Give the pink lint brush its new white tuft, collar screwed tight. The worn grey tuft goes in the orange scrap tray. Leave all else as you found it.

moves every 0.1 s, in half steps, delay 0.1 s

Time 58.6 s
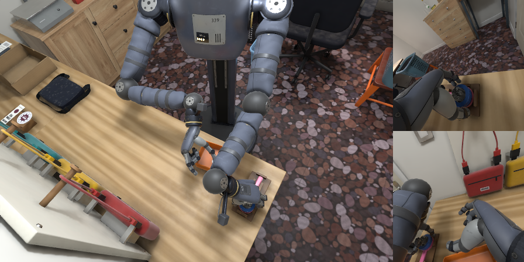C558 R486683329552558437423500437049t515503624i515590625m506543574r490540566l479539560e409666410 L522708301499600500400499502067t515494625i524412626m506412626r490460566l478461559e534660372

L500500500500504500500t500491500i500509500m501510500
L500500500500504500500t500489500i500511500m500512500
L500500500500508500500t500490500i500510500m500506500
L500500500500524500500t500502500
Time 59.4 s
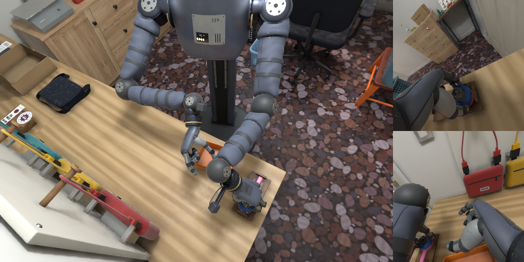C558 R486683329552558437423500437049t515503624i515590625m506543574r490540566l479539560e409666410 L521708300500600500415499552048t516485624i523423625m506423625r490460564l479461557e548672378

L500502500498610500500t502461488i498521496m500521494r500500497l501499498
L500502500500610500500t501465490i498519496m500519494l501499498e607514523
L500502500500608500500t501470493i499516498m500516496r500500497l500500498
L500502500500608500500t500477495i499513498m501513497l500500498
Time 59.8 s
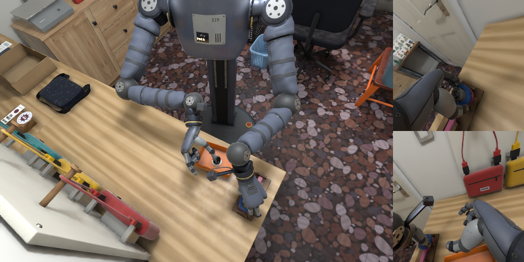C558 R486683329552558437423500437049t515503624i515590625m506543574r490540566l479539560e409666410 L521708301500600500479500598048t516485624i524423625m506423625r490460560l479460554e570676383

L500502500500608502500t499481497i499510499m501511498r500499497l500500498
L500502498500606502500t499485498i499509499m500509498r500499497l500499498
L502502498500602502500t499487498i499507499m500508498
L502502498500596502500m500509498r500499498l500499499
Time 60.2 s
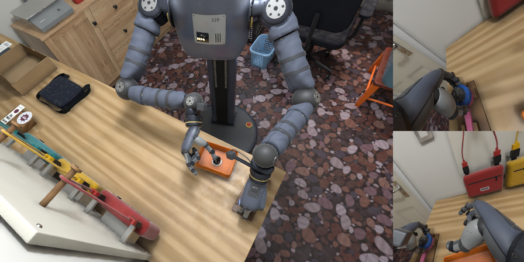C558 R486683329552558437423500437049t515503624i515590625m506543574r490540566l479539560e409666410 L521708301501600500554499584049t515486624i524423626m506422626r490459557l479459552e583670382

L502502496500594502500t500480497i499510499m500511498l500499499e506458470
L502502496500596502500t501473495i499513498m500514497r500498499
L502502496500596502500t501470494i499514498m500515496
L500502498500594500500t501471494i499513497m500514496
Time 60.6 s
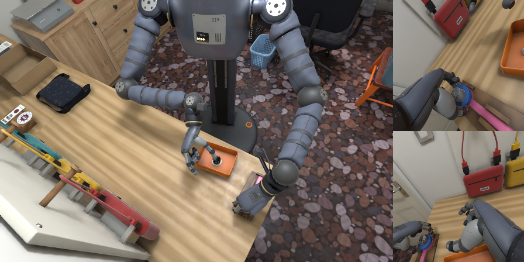C558 R486683330552558437423500437049t515503624i515590625m506543574r490540566l479539560e409666410 L521708301500600500596500529048t515486624i524423626m507423626r490457556l478458551e580662375

L500502498502586500500t501473495
L500502498502568500500t500475495i498512498m499513496r499500500
L500502498502536502500i498511498
L502500500500512500500t500476496m499512497
